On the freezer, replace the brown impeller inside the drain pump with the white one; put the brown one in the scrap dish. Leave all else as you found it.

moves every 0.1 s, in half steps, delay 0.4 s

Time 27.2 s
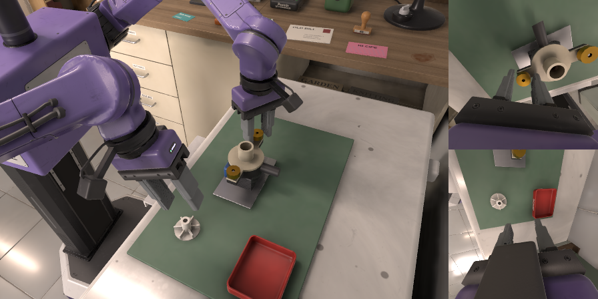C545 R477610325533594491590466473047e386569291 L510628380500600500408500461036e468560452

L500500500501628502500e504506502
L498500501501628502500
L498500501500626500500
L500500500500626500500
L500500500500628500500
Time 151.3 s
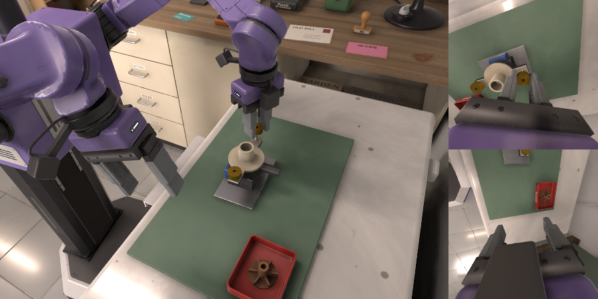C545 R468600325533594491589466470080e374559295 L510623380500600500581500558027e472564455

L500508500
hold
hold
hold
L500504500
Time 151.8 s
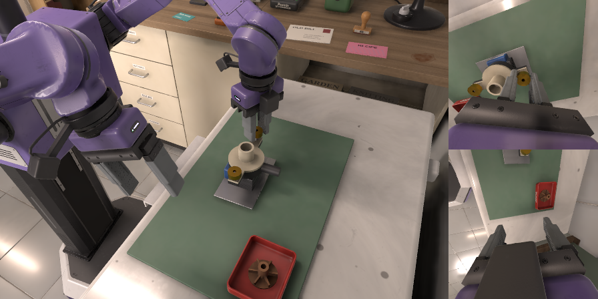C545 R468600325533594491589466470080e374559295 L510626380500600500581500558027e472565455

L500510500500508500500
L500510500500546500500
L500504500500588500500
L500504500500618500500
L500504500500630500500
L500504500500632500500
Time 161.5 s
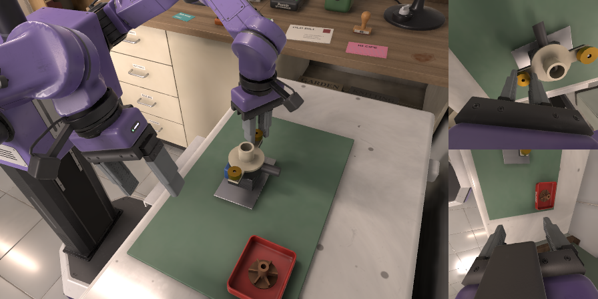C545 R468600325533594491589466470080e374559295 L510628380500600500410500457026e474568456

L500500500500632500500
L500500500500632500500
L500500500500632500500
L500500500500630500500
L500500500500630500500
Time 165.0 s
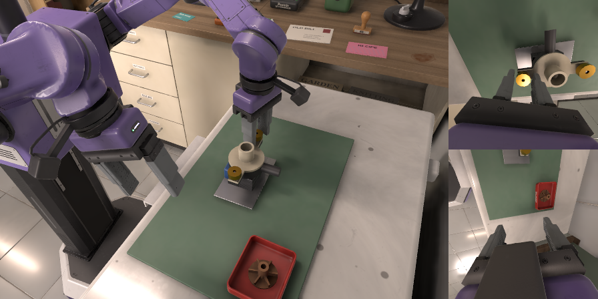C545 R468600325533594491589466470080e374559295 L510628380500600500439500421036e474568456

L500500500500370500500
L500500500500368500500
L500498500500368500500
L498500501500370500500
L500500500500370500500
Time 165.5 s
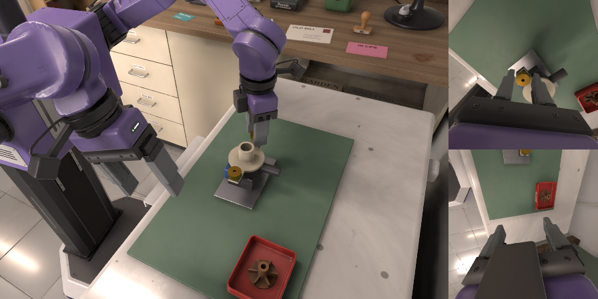C545 R468600325533594491589466470080e374558295 L510628380500600500536500407036e474567456

L500500500500370500500
L500500500500368500500
L500500500500368500500
L498500501501394502500
L498500501501438502500
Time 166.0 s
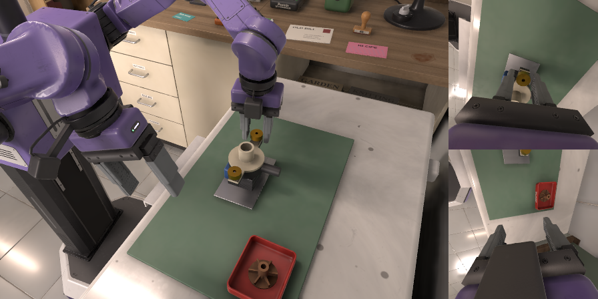C545 R468600325533594491589466470080e374558295 L510628380500600500598500483036e473567456

hold
L500500500
L500500500500500500464
hold
hold
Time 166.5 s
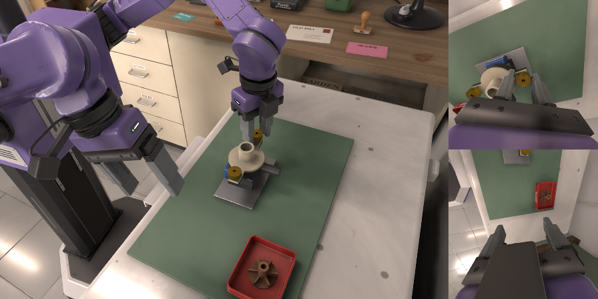C545 R468600325533594491589466470080e374558295 L510628380500600500582500557036e473566455

L500500500
L500500500500524500500
L500500500500568500500
L500500500500608500500
L500500500500626500500
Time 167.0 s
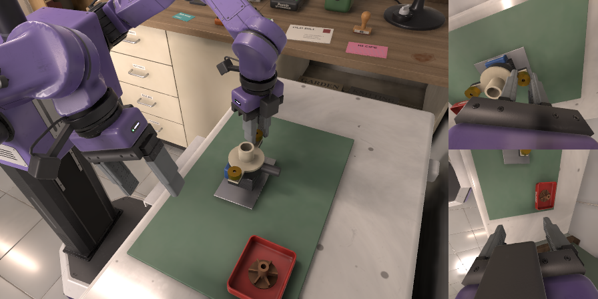C545 R468600325533594491589466470080e374558295 L510628380500600500581500558025e473566455

L500500500500630500500
L500500500500630500500
L500500500498632501500
L500500500498632501500
L500500500498632501500
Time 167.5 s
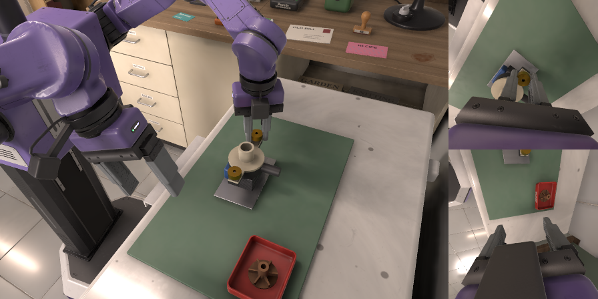C545 R468600325533594491589466470080e374558295 L510628380500600501600500497025e473567455

L500500500500630500500
L500500500500630500500
L500500500500630500500
L500500500500632500500
L500500500500632500500
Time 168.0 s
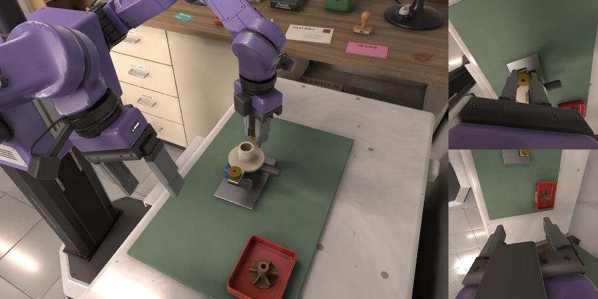C545 R468600325533594491589466470080e374558295 L510628380500600500549500413025e474568456

L500500500500632500500
L500500500501632502500
L500500500501632502500
L500500500501630502500
L500500500500630500500
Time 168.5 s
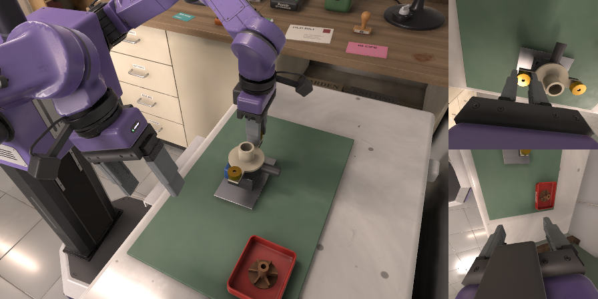C545 R468600325533594491589466470080e374558295 L510628380500600500450500413025e474568456

L500500500500630500500
L500500500500632500500
L500500500500632500500
L500500500501632502500
L500500500501632502500
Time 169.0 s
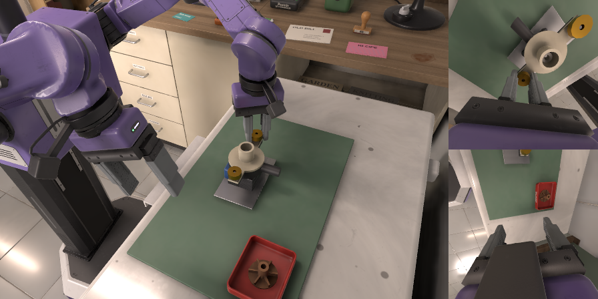C545 R468600325533594491589466470080e374558295 L510628380500600500400500497025e474569456

L500500500500632500500
L500500500500630500500
L500500500500630500500
L500500500500630500500
L500500500500608500500
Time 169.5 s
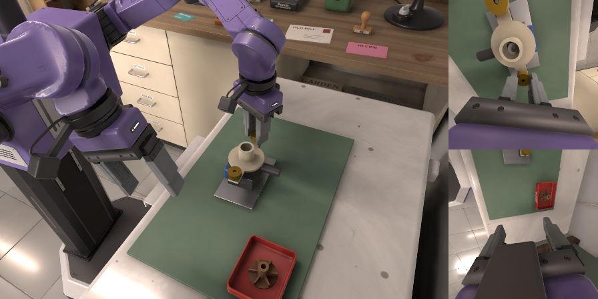C545 R468600325533594491589466470080e374558295 L510628380500600500447500585025e475569456

L500500500500564500500
hold
hold
hold
L500500500500500500511
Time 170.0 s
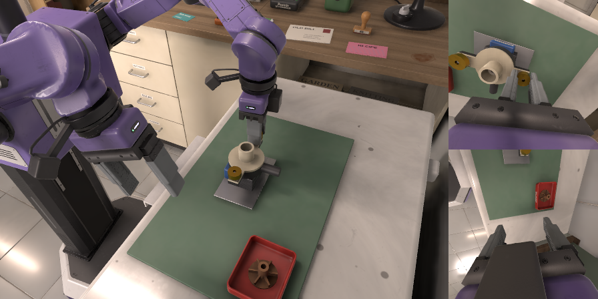C545 R468600325533594491589466470080e374558295 L510628380500600500537500593025e475569457

hold
hold
hold
L500500500500492500500
L500500500500454500500e495492496
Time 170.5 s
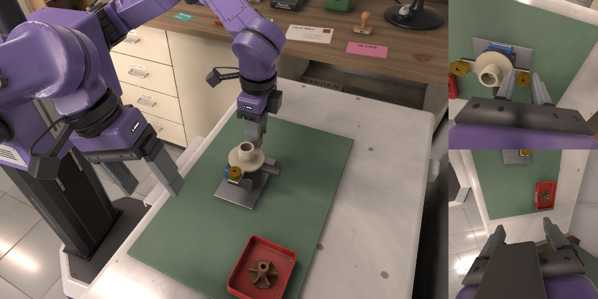C545 R468600325533594491589466470080e374558295 L510628380500600500542500591036e475569457

L500500500500410500500
L500498500500380500500
L498500501500372500500
L498500501500370500500
L500500500500370500500
L500500500500368500500
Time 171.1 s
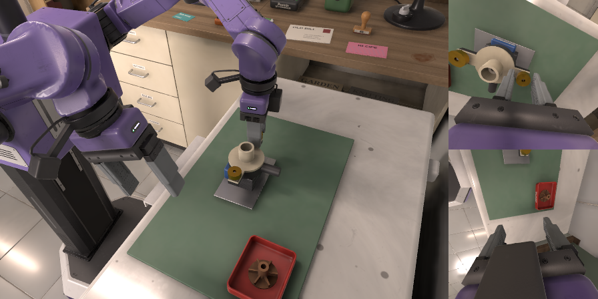C545 R468600325533594491589466470080e374559295 L510628380500600500518500598036e474568456

L500500500500368500500
L500500500500368500500
L501500502500370500500
L500500500500370500500
L500500500500370500500
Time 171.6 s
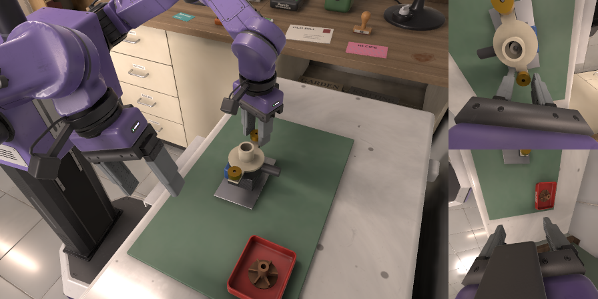C545 R468600325533594491589466470080e374559295 L510628380500600500426500567036e474568456

L500500500500368500500
L500500500500368500500
L500500500500370500500
L500498500500370500500
L500498500500370500500
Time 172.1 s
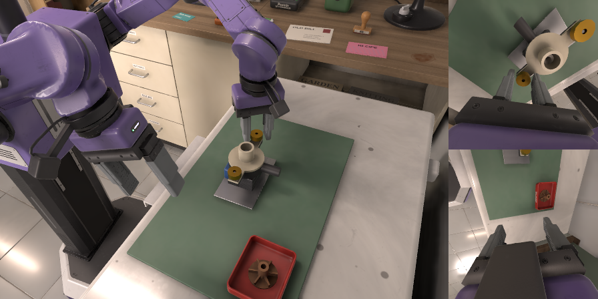C545 R468600325533594491589466470080e374559295 L510628380500600500404500471036e474568456

L500498500502368499500
L500500500502368499500e496492498
L500500500502368499500
L500500500500370500500
L498500501500370500500
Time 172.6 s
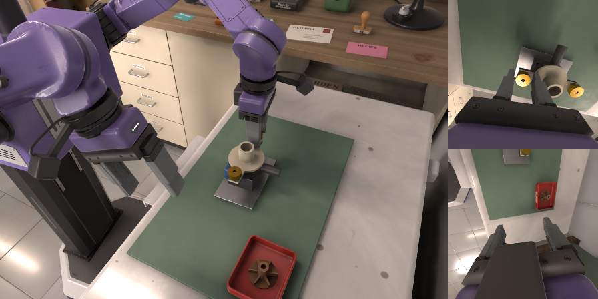C545 R468600325533594491589466470080e374559295 L510628380500600500475500403036e474568456

L499500503500370500500
L501500502500368500500
L500500500500368500500
L500500500500370500500
L500500500500370500500
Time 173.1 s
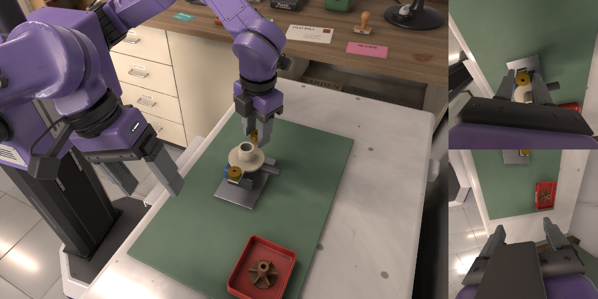C545 R468600325533594491589466470080e374558295 L510628380500600500570500429036e474567455

L500500500500376500500e493492497
L500498500500414500500
L500498500500458500500
hold
L500500500500500500464
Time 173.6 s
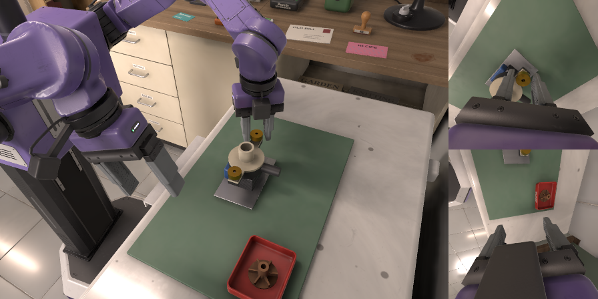C545 R468600325533594491589466470080e374558295 L510628380500600500597500523036e474567456

hold
hold
hold
L500500500500508500500
L500500500500546500500
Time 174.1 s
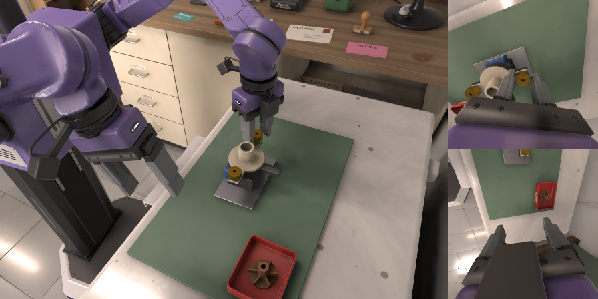C545 R468600325533594491589466470080e374558295 L510628380500600500582500558027e473566455

L500500500500588500500
L500500500500618500500
L500500500500628500500
L500500500500630500500
L500500500500632500500
L501500502500632500500
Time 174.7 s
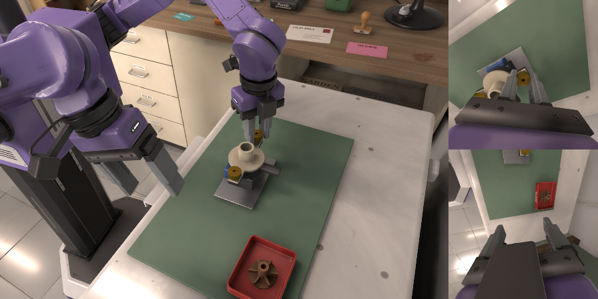C545 R468600325533594491589466470080e374558295 L510628380500600500593500536027e473566455

L501500502500632500500
L501500502500630500500
L500500500500630500500
L500500500500630500500
L500500500500632500500
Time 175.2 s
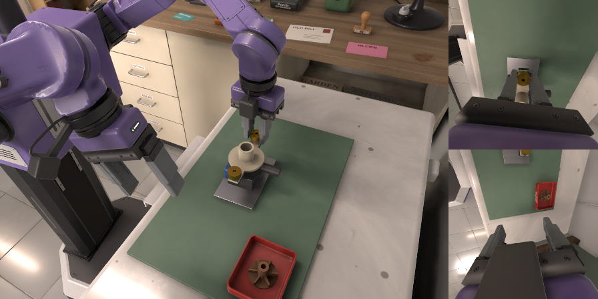C545 R468600325533594491589466470080e374558295 L510628380500600500579500439027e473567455

L502500499500632500500
L502500499500632500500
L502500499500630500500
L502500499500630500500
L502500499500630500500
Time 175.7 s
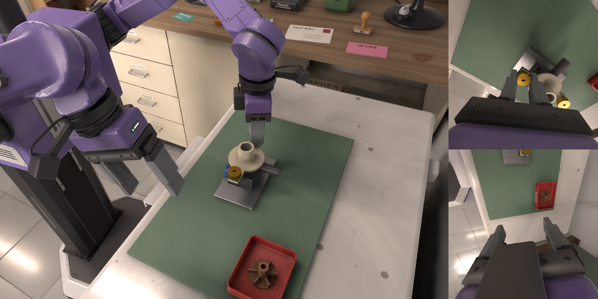C545 R468600325533594491589466470080e374558295 L510628380500600500489500401027e474568456

L502500499500632500500
L502500499500632500500
L500500500500632500500
L500500500500630500500
L499500498500630500500
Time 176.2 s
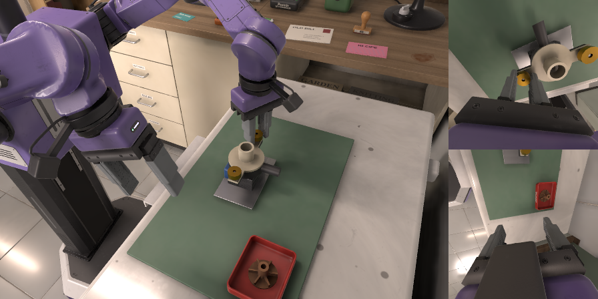C545 R468600325533594491589466470080e374558295 L510628380500600500409500458027e474568456

L499500498500632500500
L499500498500632500500
L499500498500632500500
L499500498500630500500
L500500500500630500500
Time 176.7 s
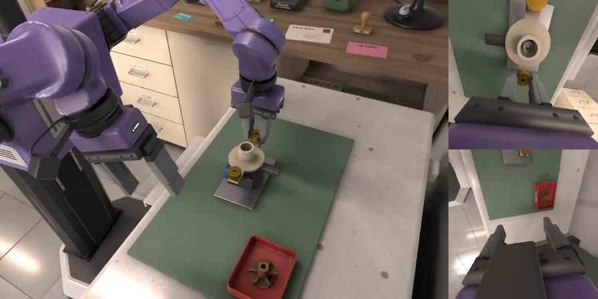C545 R468600325533594491589466470080e374558295 L510628380500600500417500556027e475569456

L500500500500624500500
L500500500500586500500
L500500500500542500500
hold
hold
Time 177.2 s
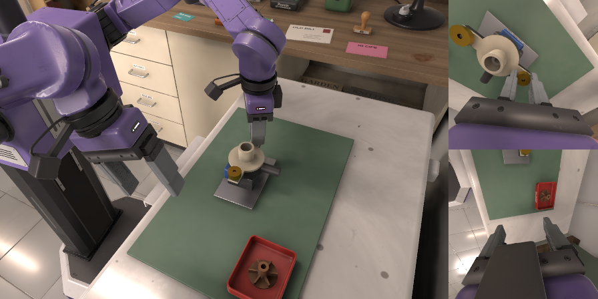C545 R468600325533594491589466470080e374558295 L510628380500600500505500600027e475569456

hold
L500500500500500500510
L500500500500500500509
hold
hold
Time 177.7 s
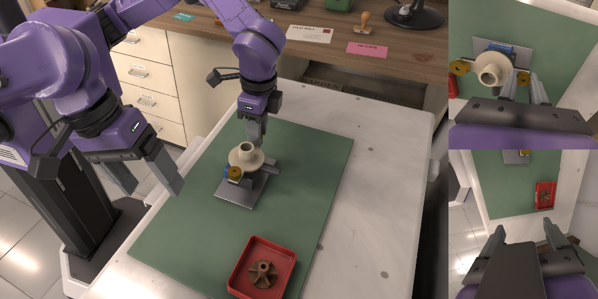C545 R468600325533594491589466470080e374558295 L510628380500600500542500591027e475569456

L498500501500476500500
L498500501500432500500
L500500500500394500500
L500500500500376500500e497494495
L500500500500372500500
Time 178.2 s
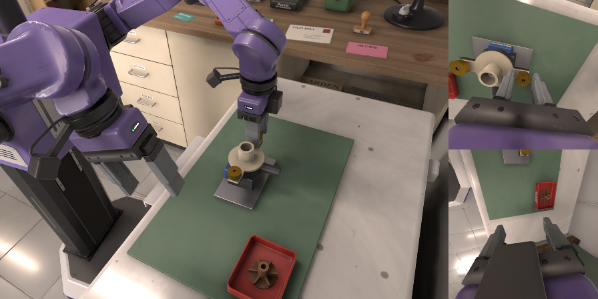C545 R468600325533594491589466470080e374558295 L510628380500600500541500591036e475569456

L500498500500370500500
L500500500500370500500
L500500500500370500500
L500500500500370500500
L500500500500370500500
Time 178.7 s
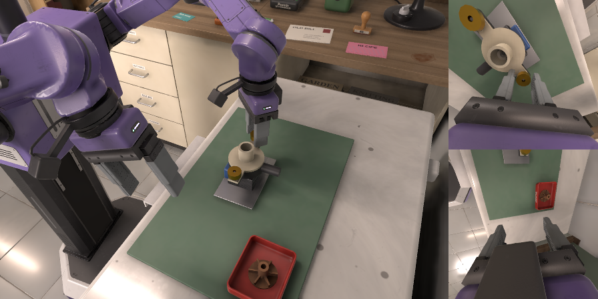C545 R468600325533594491589466470080e374559295 L510628380500600500460500592036e474568456

L498500501500370500500
L498500501500370500500
L501500502500370500500
L500500500500370500500
L500500500500370500500
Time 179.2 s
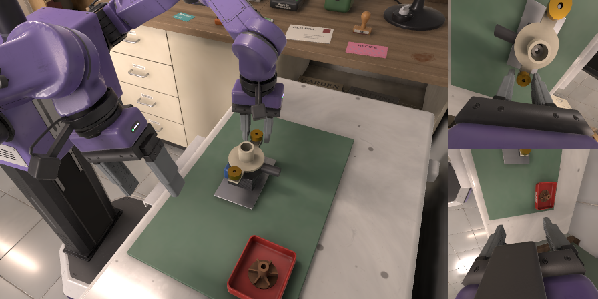C545 R468600325533594491589466470080e374559295 L510628380500600500401500513036e474568456

L500500500500372500500
L500500500500372500500e496492498
L500500500500370500500
L500498500500394500500
L500498500500438500500
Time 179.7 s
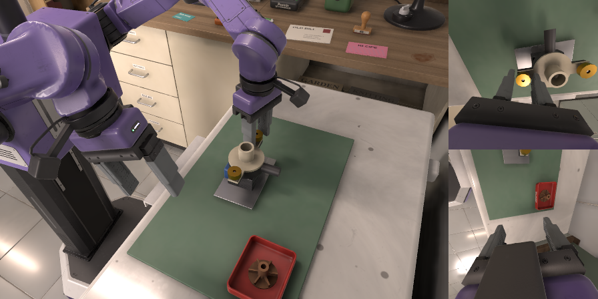C545 R468600325533594491589466470080e374559295 L510628380500600500437500423036e474568456

hold
hold
L500500500500500500464
hold
hold
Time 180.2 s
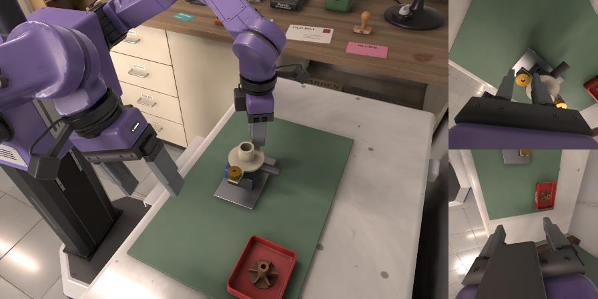C545 R468600325533594491589466470080e374558295 L510628380500600500509500400036e474567456

hold
L498500501500522500500
L498500501500564500500
L498502501500600500500
L498502501500616500500
L498502501500620500500
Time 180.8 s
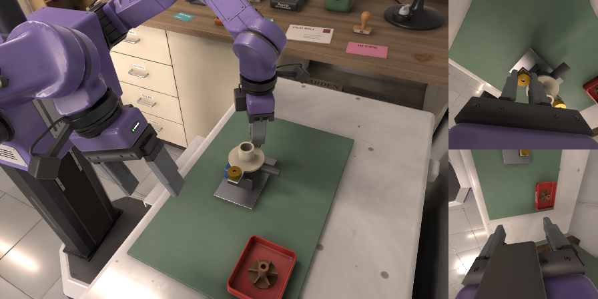C545 R468600325533594491589466470080e374558295 L510628380500600500509500400025e474567456

L498502501500622500500
L498502501500622500500
L498502501500622500500
L500502500500620500500
L500502500500620500500
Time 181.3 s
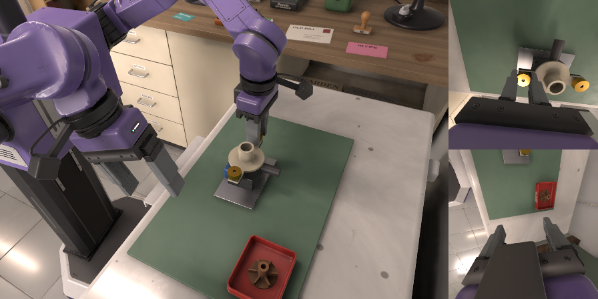C545 R468600325533594491589466470080e374558295 L510628380500600500443500418025e474568456

L500504500500622500500
L500504500500622500500
L501504502500622500500
L501504502500622500500
L501504502500598500500
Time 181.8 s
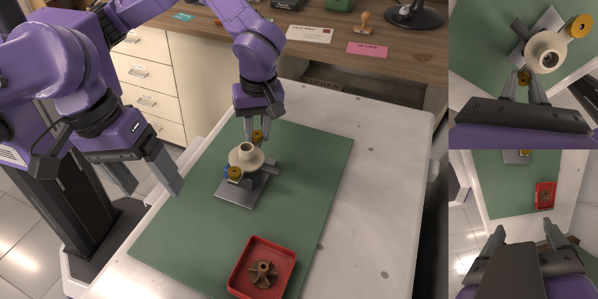C545 R468600325533594491589466470080e374558295 L510628380500600500400500498025e474568456

L501504502500560500500
hold
hold
hold
L500504500500504500512
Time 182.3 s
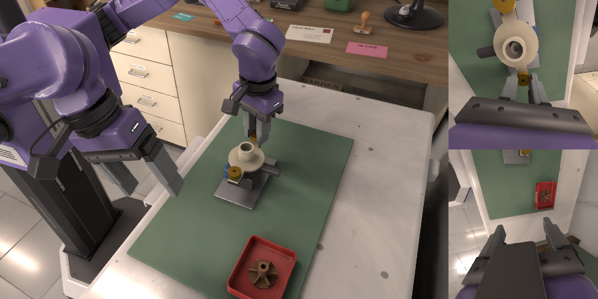C545 R468600325533594491589466470080e374558295 L510628380500600500437500578025e474569456

hold
hold
hold
L498494501
L498472501
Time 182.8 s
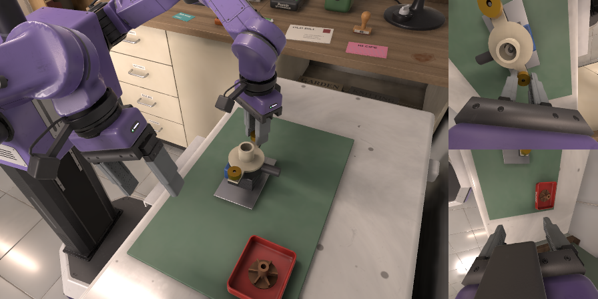C545 R468600325533594491589466470080e374558295 L510628380500600500445500584025e475569456

L501448504500498500500
L502426521498484497500
L502418544495470492500
L503426574490462485500
L508442595488462482540
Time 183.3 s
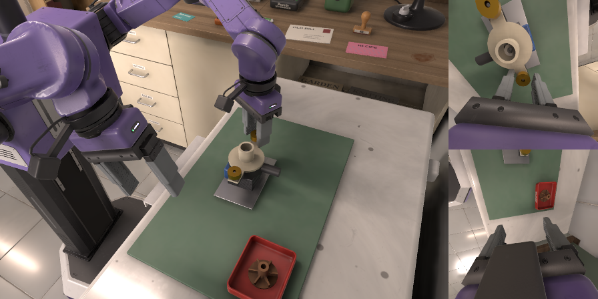C545 R468600325533594491589466470080e374558295 L510627380500600500446500584037e474568456

L508456607486462478540
L508460610486464478528
L506460608484464479500
L507460605482464480500
L508466595483462485500
